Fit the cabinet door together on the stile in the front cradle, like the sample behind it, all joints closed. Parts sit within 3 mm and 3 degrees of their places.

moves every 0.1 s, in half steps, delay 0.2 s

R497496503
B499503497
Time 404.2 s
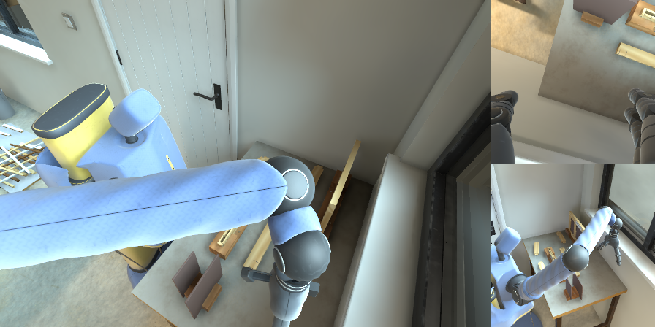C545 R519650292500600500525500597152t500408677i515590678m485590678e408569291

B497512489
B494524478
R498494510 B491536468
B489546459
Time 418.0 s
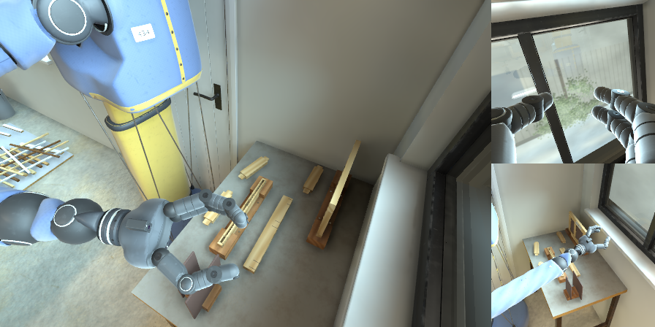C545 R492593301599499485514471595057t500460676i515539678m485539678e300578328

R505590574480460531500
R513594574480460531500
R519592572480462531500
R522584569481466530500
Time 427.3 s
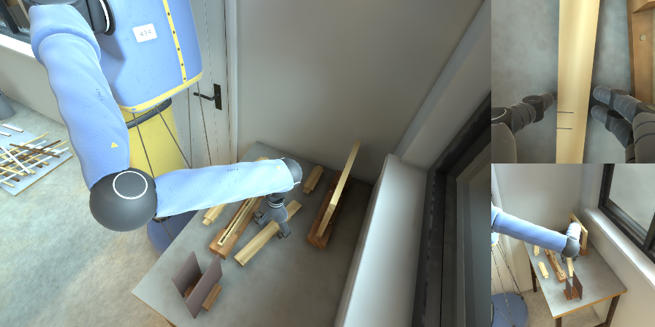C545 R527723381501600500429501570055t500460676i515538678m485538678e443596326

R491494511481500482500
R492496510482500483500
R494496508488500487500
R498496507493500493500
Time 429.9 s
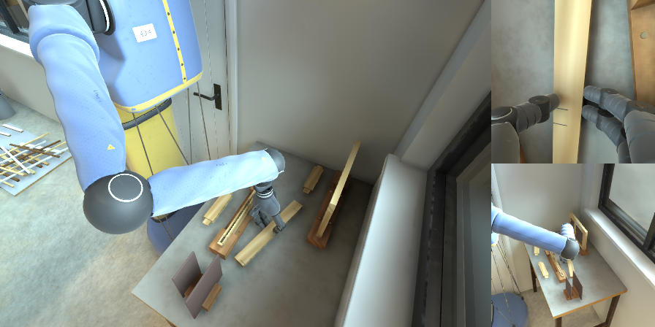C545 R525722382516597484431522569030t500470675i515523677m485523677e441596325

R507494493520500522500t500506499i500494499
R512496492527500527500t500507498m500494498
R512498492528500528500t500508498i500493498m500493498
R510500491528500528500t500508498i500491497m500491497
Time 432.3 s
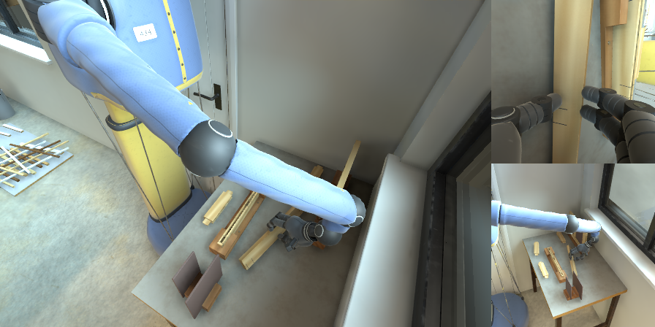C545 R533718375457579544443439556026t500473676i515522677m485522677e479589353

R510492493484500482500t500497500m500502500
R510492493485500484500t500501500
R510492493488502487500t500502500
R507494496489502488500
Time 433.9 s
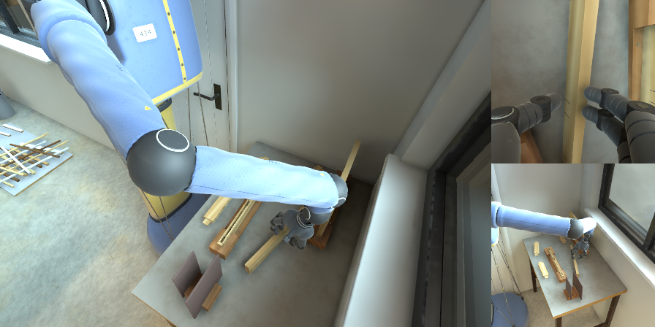C545 R538715370478595523432468567030t500471676i515524677m485524677e462579334

R466432507495494494500m500506500
R427444523493492490500t500498500
R395460538493490490500
R373478550493490490500e410486444
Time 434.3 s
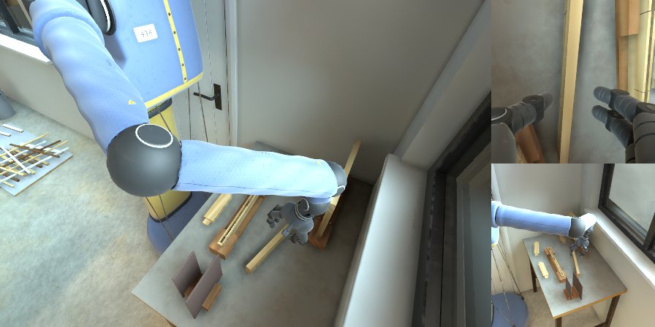C545 R534704370481596520429473566056t500460677i515539678m485539678e458572329

R371488554492490491500e419490455
R370500555492488491500e423502462
R371510557492488491500e428510468
R371520557492490491500
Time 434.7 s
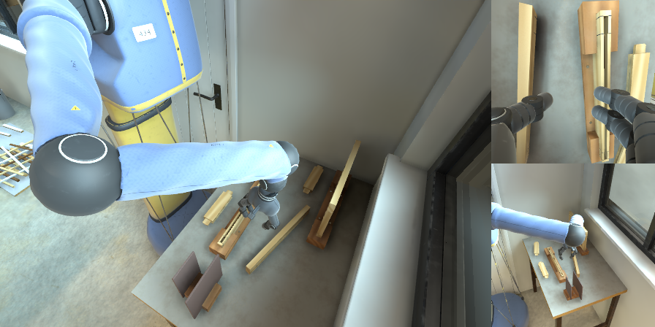C545 R508699379489599512423483561057t500459677i515539678m485539678e439568317

R371526557492490491500
R378538553492488491500
R388550552489486491500e466548495
R417556539490490492500e476550500
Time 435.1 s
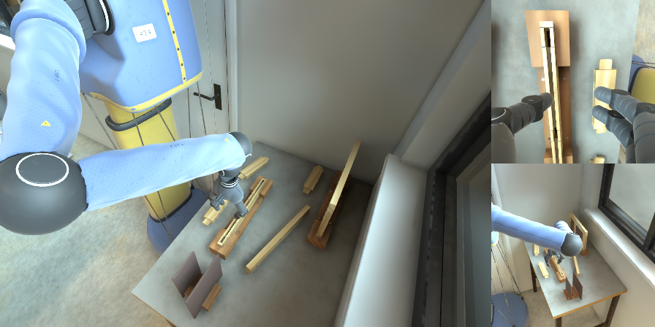C545 R482704391496600505417494556057t500459677i515539678m485539678e425572312

R452556524e483546505
R480540510499498499500
R494516505
hold
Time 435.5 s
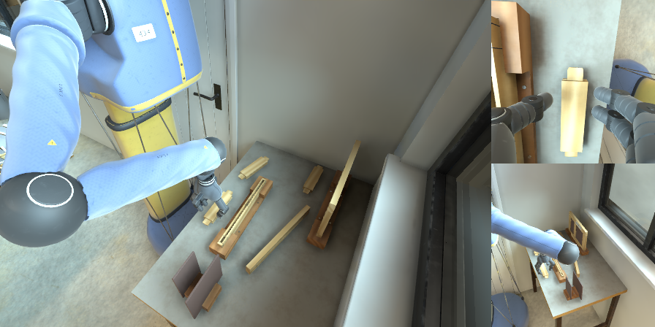C545 R467716397500600500414500551057t500459677i515539678m485539678e420582312

hold
R512496519
R522498537
R533506554500500503500
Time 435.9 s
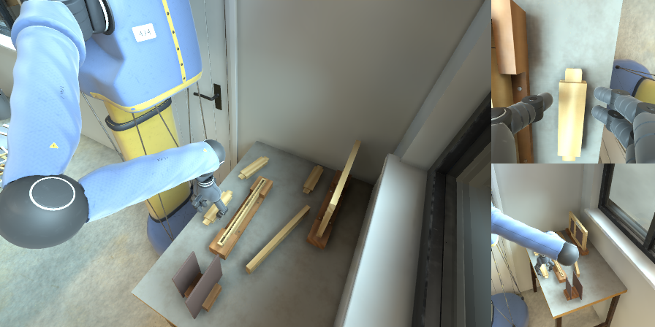C545 R467717398501600500414501551057t500459677i515539678m485539678e420584312

R532516557
R522526539
R508530517e511522512
R498520504e497508500
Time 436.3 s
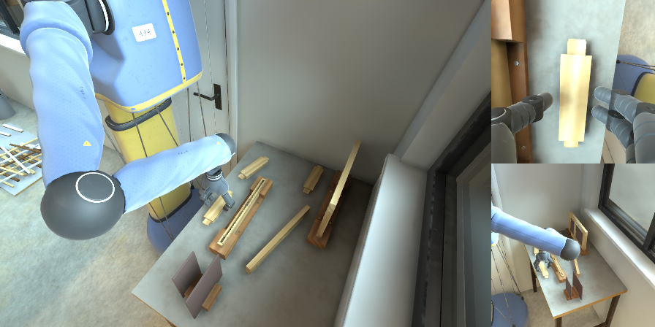C545 R473719408499600500414499551057t500459677i515539678m485539678e431588318

Re495502497
hold
hold
hold
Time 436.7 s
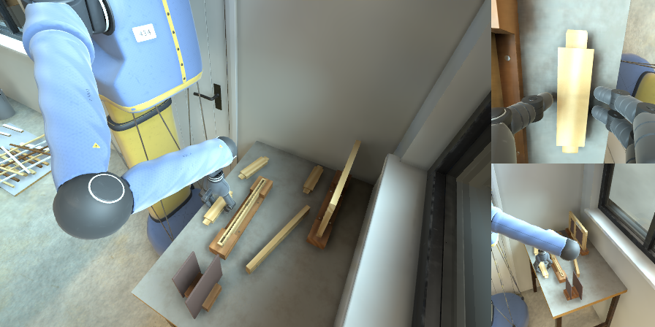C545 R473723408499600500414499551057t500459677i515539678m485539678e434590319

hold
R501498501
R501500501
hold
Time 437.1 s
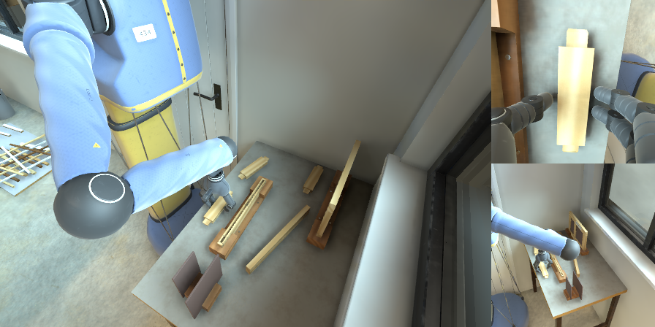C545 R474723409499600500414499551057t500459677i515539678m485539678e434591319

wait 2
Rt500508500i500492500m500492500
Rt500512500i500488500m500488500
Rt500512500i500488500m500488500
Rt500502499i500499499m500498499
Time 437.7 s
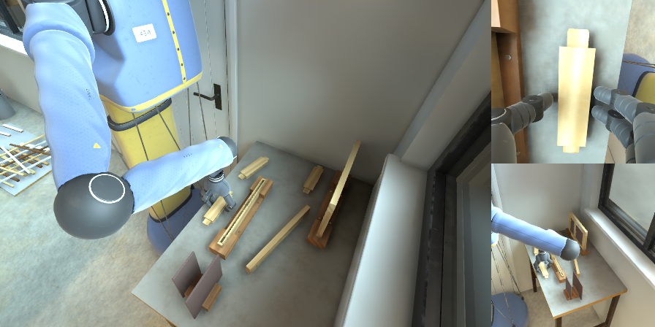C545 R474723408499600500414499551055t500460677i515538678m485538678e434591320

Rt500510497i500494498m500493498
R500498503t500518494i500487496m500487496
Rt500521493i500484496m500484496
Rt500521493i500483495m500483495
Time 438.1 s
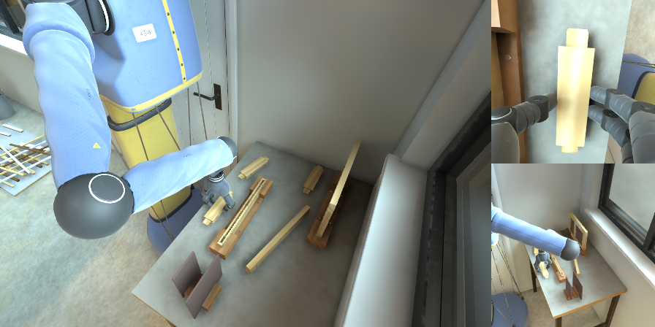C545 R474723408499600500414499551041t500468676i515531678m485531678e434591320

Rm500483495
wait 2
R500480503500508497500
R500464500505518493500
R497460497511540485500
R493464493515560478500e382494455
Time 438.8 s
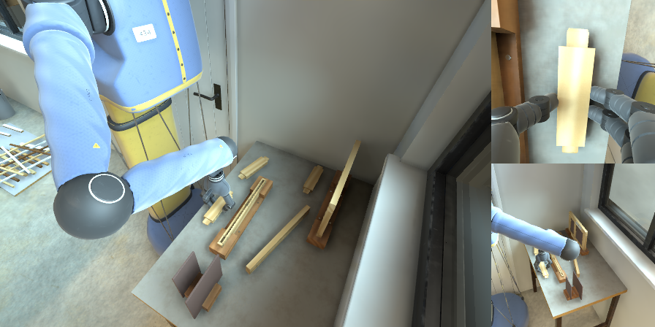C545 R474722409500600500415500552039t500469676i515531677m485531678e433590319

R492464488521572476500e362488454
R494464487525576474500e341498460
R494466484528576475500e319510466
R494468484531572475500e314512479
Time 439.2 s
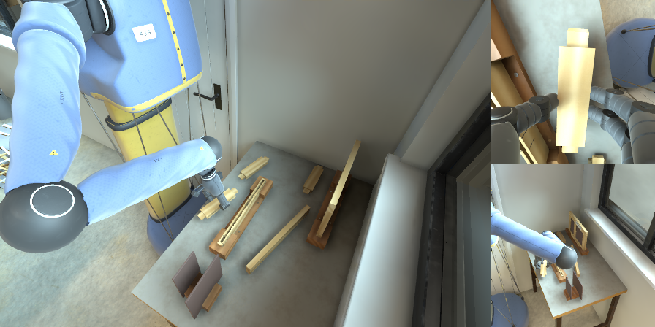C545 R473714407515599507441503581039t500469676i515531677m485531678e414588311

R494466481534572475500
R494466481537572475500
R494464478541572474500
R494464476544572474500
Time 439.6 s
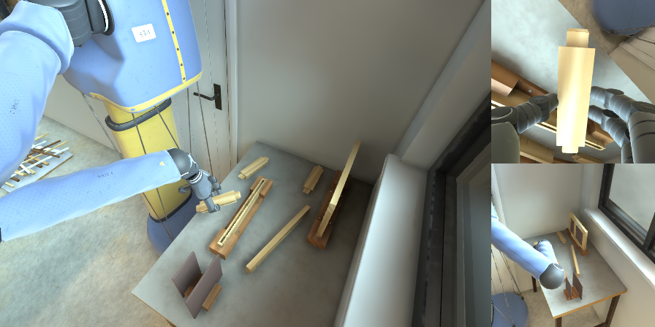C545 R473708404536592513490490599039t500469676i515531677m485531678e380590307

R493464474548572473500e344500527
R496466474551570473500e368500530
R496466471553568472500e388502531
R496468471554568473500
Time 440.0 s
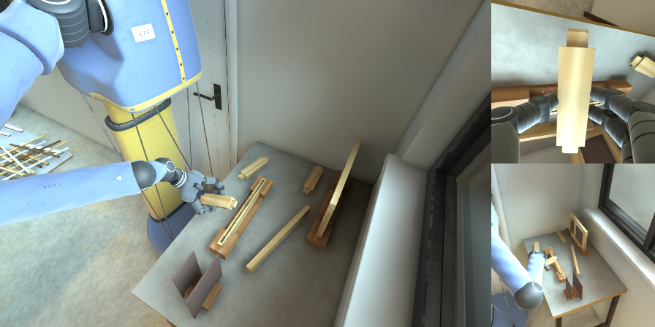C545 R472700399558580515536459584039t500469676i515531677m485531678e348592311

R497468470555566472500
R497468470557562470500
R496470471558560469500
R497470470561560469500
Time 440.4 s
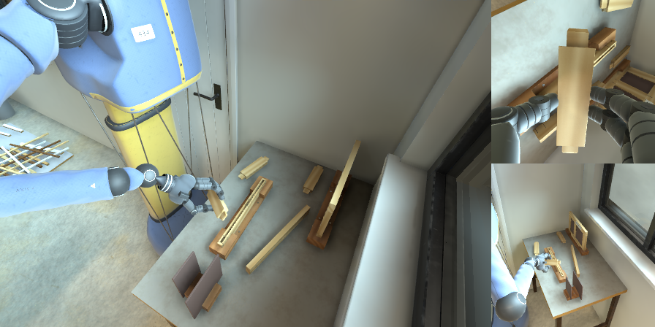C545 R472693392577563509556426537039t500469676i515531677m485531678e331593316

R500472470561558466500e483538520
R500474470563556465500e495546521
R502476472563554462500e502558523
R502478472564550461500
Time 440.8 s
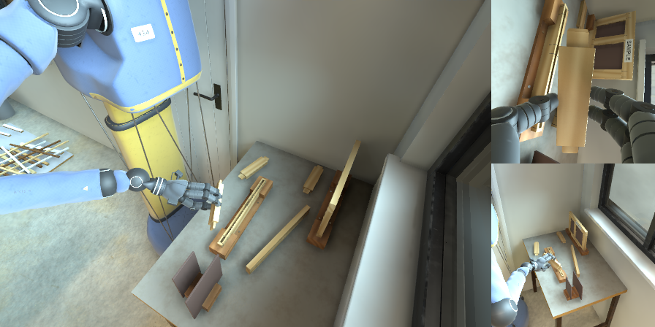C545 R472687385590544497543412479039t500469676i515531677m485531678e324599321

R503480470563548459500
R506482471563546457500
R507488472563544454500e526586538
R508492474562542452500e533590540
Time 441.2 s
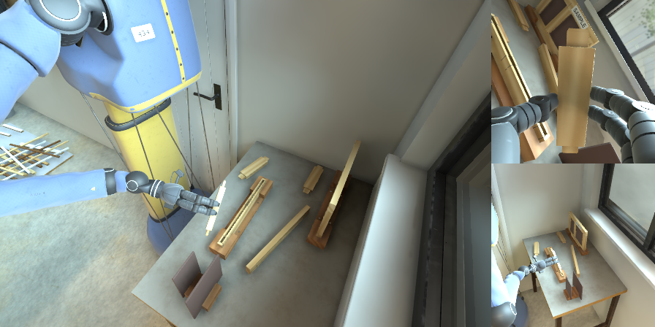C545 R473681378595525480504428431039t500469676i515531677m485531678e325611326

R508500476561538451500e536592546
R511510479558534451500e537592550
R514522485543526461500e527580551
R516532491527518476500e510568550
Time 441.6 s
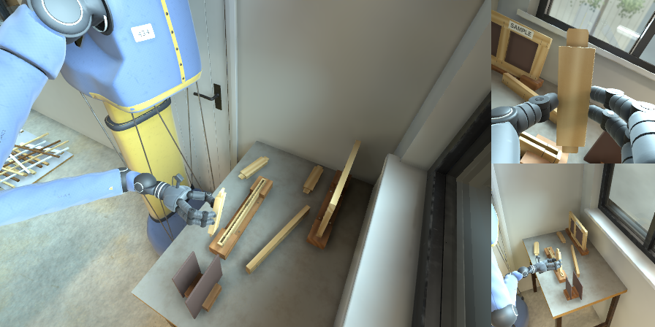C545 R475680371591508460464471411039t500469676i515531677m485531678e331628334

R510530496513510488500e497544538
R503514500
hold
hold
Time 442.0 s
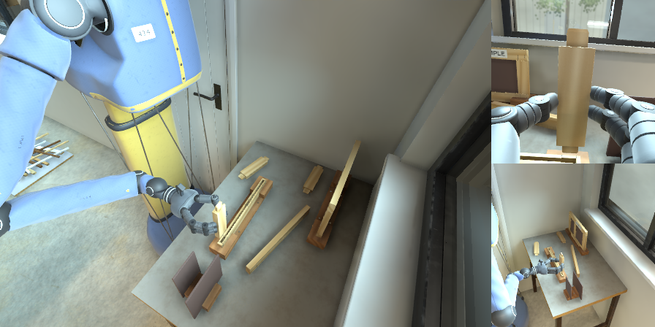C545 R477685368586500449449500414039t500469676i515531677m485531678e334642343

R504510502e495504507
R506520500e491508514
R503522500e486510515
R500520503e485510513
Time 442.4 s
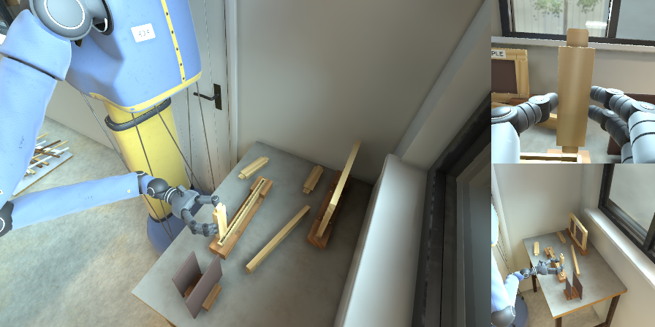C545 R478687367586500449449501414039t500469676i515531677m485531678e334643344

R500520503e485510513
R500516503e486506515
R500508503e490502509
hold
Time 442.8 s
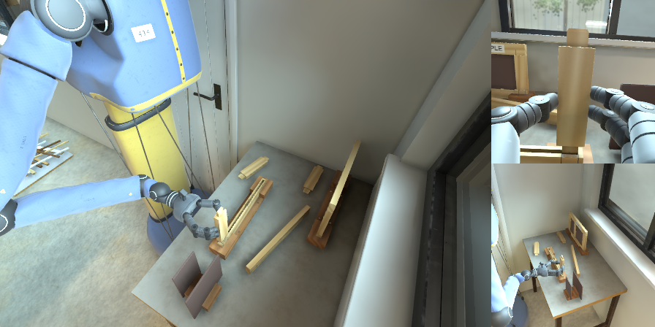C545 R478692367586500449449501414039t500469676i515531677m485531678e332646348

hold
hold
R500506503
R500514503e488508514
R500518503e482510519
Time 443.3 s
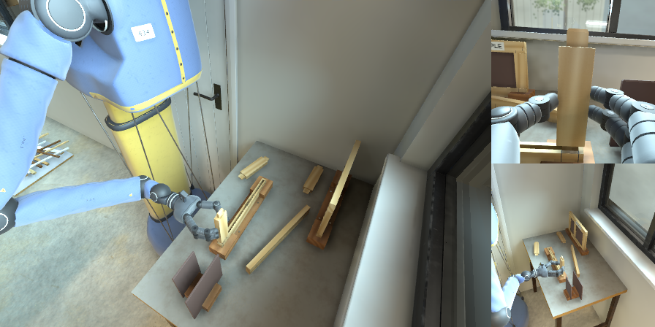C545 R478693367586500449449501414039t500469676i515531677m485531678e331647349

R498516504e483508518
R497508503
hold
hold
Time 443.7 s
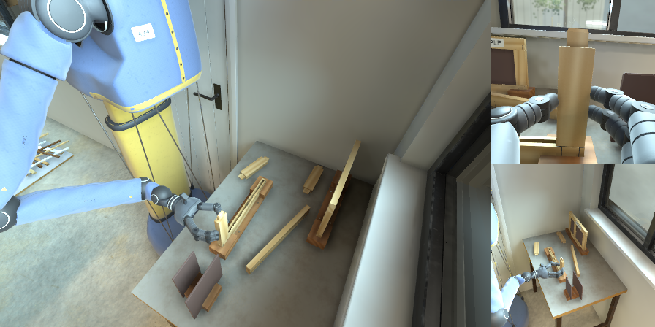C545 R478697367586500449449501414039t500469676i515531677m485531678e328649353

hold
R500498503
hold
hold
hold
